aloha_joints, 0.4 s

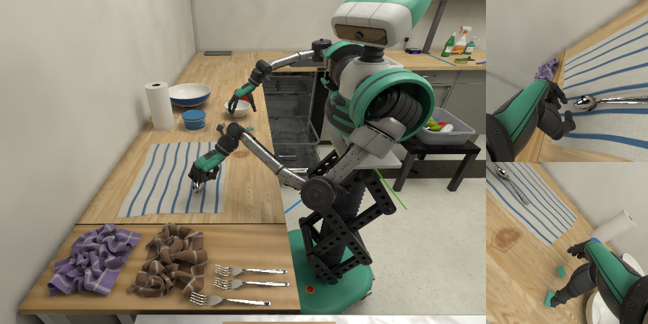R joints 87 92 -93 125 -107 49 -158, 422 -322 1041, -1 0 -100, 96 27 -1, 96, tips 15 -12 123, 21 106 124, 4 106 125, -13 107 122, -28 104 102. L joints 33 15 -36 97 -11 -92 57, 557 140 969, 11 11 -99, -88 -44 -15, 7, tips 18 -31 106, 18 -63 108, 6 -44 74, -10 -40 66, -22 -39 59. Torso joints 355. Base. Camera 397 856 1557, 2 -82 -57, -100 -2 -1
[0.573, 0.254, -0.634, 1.687, -0.193, -1.609, 0.992, 0.07, 0.018, -0.031, 0.106, 0.018, -0.063, 0.108, 0.006, -0.044, 0.074, -0.010, -0.040, 0.066, -0.022, -0.039, 0.059, 1.516, 1.614, -1.621, 2.176, -1.874, 0.850, -2.751, 1.00, 0.015, -0.012, 0.123, 0.021, 0.106, 0.124, 0.004, 0.106, 0.125, -0.013, 0.107, 0.122, -0.028, 0.104, 0.102, 0.355, 0.000, 0.000, 0.000]

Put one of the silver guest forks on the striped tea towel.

[0.454, 0.358, -0.455, 1.842, -0.141, -1.784, 1.087, 0.08, 0.018, -0.031, 0.106, 0.018, -0.062, 0.108, 0.006, -0.044, 0.074, -0.010, -0.040, 0.066, -0.021, -0.038, 0.059, 1.516, 1.613, -1.621, 2.176, -1.876, 0.850, -2.749, 1.00, 0.015, -0.012, 0.123, 0.021, 0.106, 0.124, 0.004, 0.106, 0.125, -0.013, 0.107, 0.122, -0.028, 0.104, 0.102, 0.356, 0.000, 0.000, 0.000]
